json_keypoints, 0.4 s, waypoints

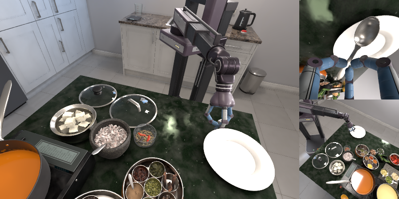R 392 770 100, 20 44 -88, -40 85 34, 9, tips 0 -13 133, 11 6 132, -11 6 132. Camera 863 977 588, -39 -65 -66, -88 47 5
{"arm": {"points": [367.8, 716.9, 205.4, 397.5, 757.4, 95.4, 385.9, 782.1, 105.2], "thumb": [0.0, -12.6, 132.6], "index": [10.7, 6.2, 131.7], "middle": [-10.8, 6.4, 131.8]}}

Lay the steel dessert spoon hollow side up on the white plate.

{"arm": {"points": [393.9, 906.2, 189.4, 398.6, 898.3, 68.9, 393.4, 926.3, 70.2], "thumb": [0.0, -11.7, 131.4], "index": [10.5, 6.0, 131.6], "middle": [-11.2, 6.2, 131.9]}}
